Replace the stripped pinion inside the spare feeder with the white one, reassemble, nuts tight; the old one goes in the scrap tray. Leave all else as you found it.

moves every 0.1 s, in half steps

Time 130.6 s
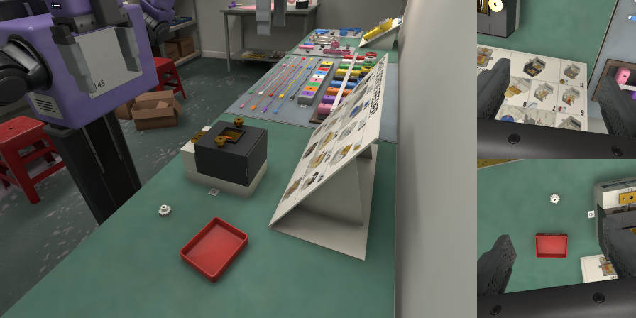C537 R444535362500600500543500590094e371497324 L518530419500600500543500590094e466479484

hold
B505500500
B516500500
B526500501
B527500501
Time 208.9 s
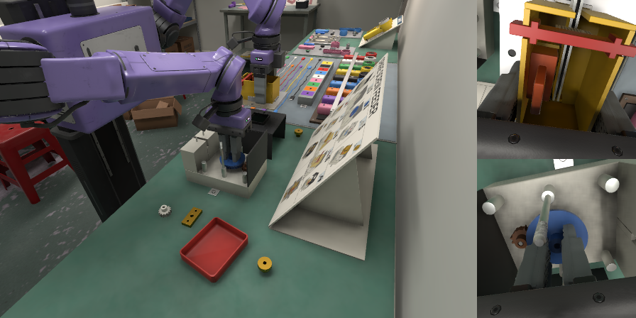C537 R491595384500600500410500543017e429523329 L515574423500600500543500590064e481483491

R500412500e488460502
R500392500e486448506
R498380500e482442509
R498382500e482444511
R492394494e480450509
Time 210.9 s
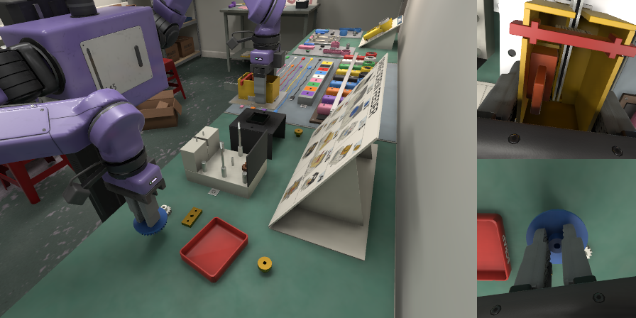C537 R451597336500600501410500543017e372533308 L515574423500600500543500590064e481484491

R467574463
R481556481
R492542492
R498526498
hold
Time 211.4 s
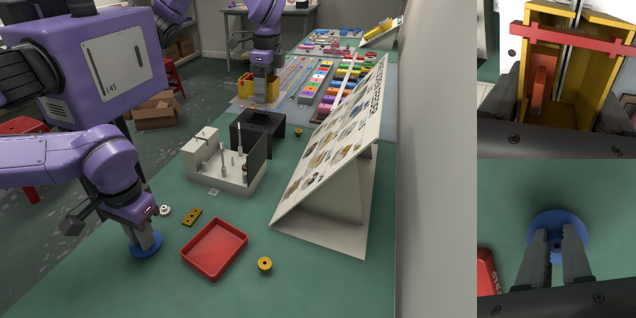C537 R447608331500600500410500543017e367537309 L515574423500600500543500590064e481484491

hold
hold
hold
R498502500500500500515
hold
hold
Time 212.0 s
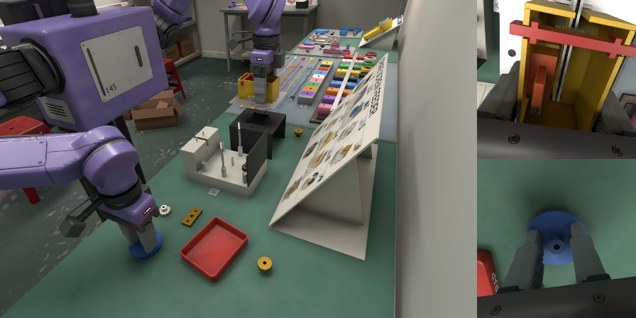C537 R447609331500600500410500543032e367537309 L515574423500600500543500590064e481484491

hold
R502486502500502500500
R502464504500506500500
R516436516500520500500
R537414533500542500500
R559404552500560500500e570460494
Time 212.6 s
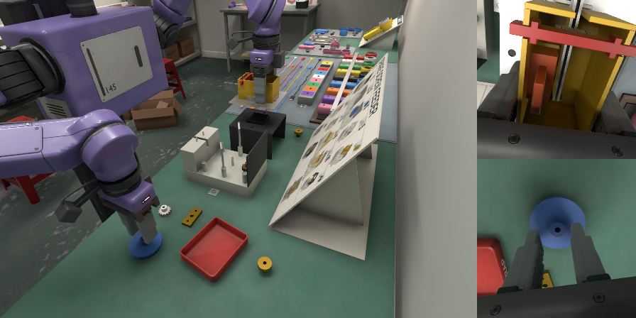C537 R448603332500600500413500549032e369534308 L515574423500600500543500590064e481484491

R578404570500572500500
R588410580500578500500
R594416585500580500500
R597422589500580500500
R601428591500580500500e623424545
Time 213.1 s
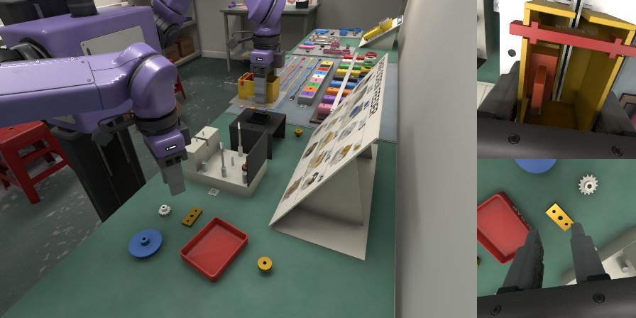C537 R466583348500600500452500588032e391521310 L515574423500600500543500590064e481483491

R603434593500580500500e622430557
R605438595502580498500
R607446597502580498500
R609454599502580498500e609442593
R603470593500576498500e601458595
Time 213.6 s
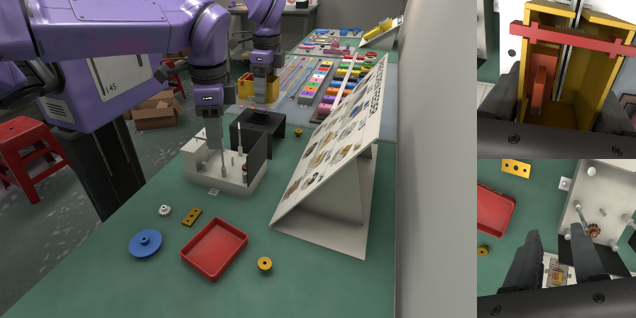C537 R485572365499600500499500600032e415507325 L515574423500600500543500590064e481483491

R592492583500570498500e588476588
R572522564500556498500
R547554541500542498500
R525584519502526498500
R510610506e526546497
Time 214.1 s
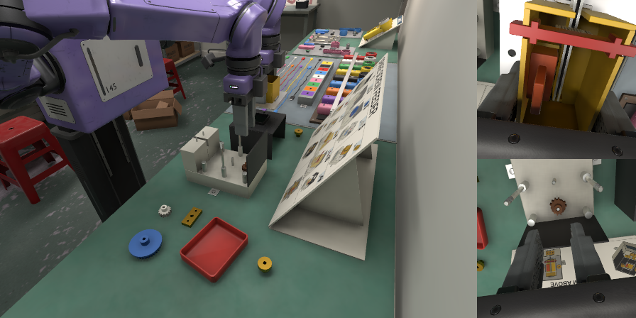C537 R501575380499600500542501591032e430505338 L515574423500600500543500590064e481483491

R502620500e524556489
R500614500e522554491
R500594498e518542495
R498570500e512530498
R498544500e508522498
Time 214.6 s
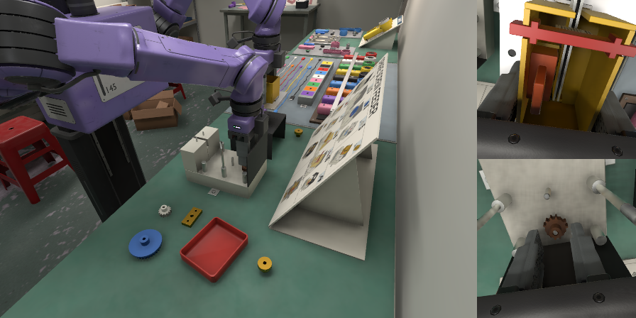C537 R501597380500600500544500590032e434515337 L515574423500600500543500590064e481483491

R498524500
hold
hold
hold
hold
R500498500500500500468
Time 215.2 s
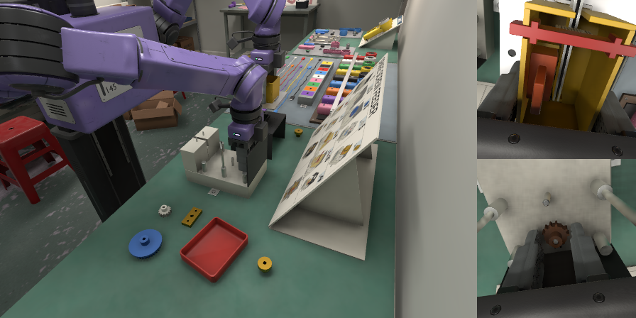C537 R501600380500600500543500590032e434516337 L515574423500600500543500590064e481483491

hold
hold
hold
R500492500
R500480500
R500466500
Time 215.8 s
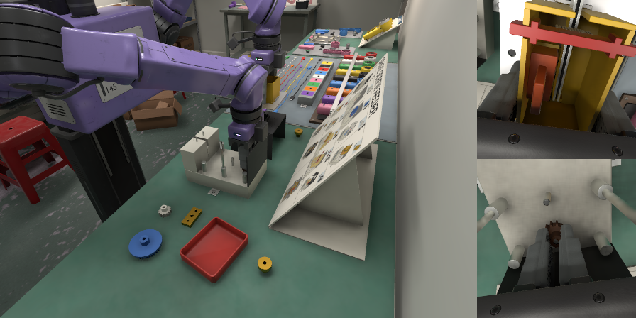C537 R501600380500600500543500590012e434516337 L516574423500600500543500590064e481483491

R500454500
R498444500
R498438502e488474500
R500414502e486468500
R498400502
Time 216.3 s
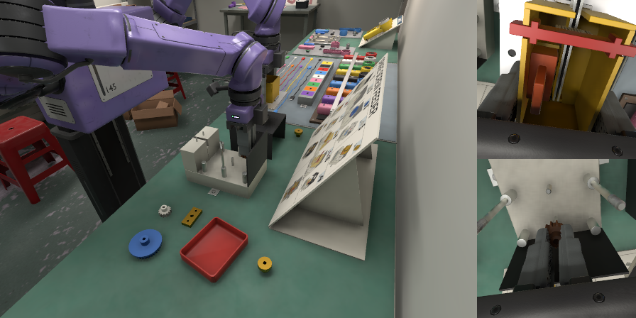C537 R501589380500600500543499590012e432511337 L515573423500600500543500590064e481483491

R500400500
R498400498
R494408490e478464503
R487418470e470472491
R476448441e459486469
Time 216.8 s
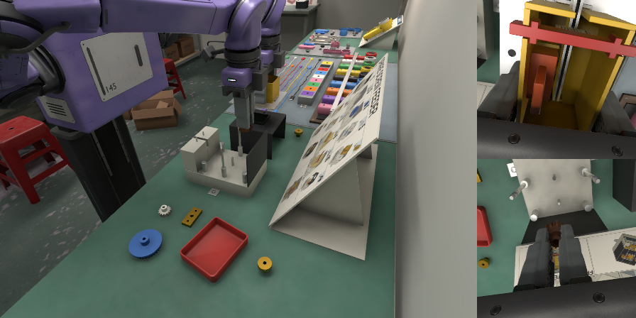C537 R500570379500600500543499590012e428503338 L515574423500600500543500590064e481483491

R467484409e447502449
R459518387e440518434
R455544377498500500500e436532430
R455562377e438542432
R455572379e440546438
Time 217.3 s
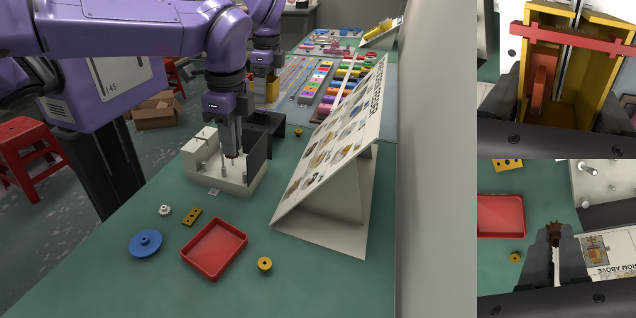C537 R492574355501600500543500590012e416507326 L515574423500600500543500590064e481483491

R457580383e442550444
R459586389e447554449
R461592395
R463596405
R470590423
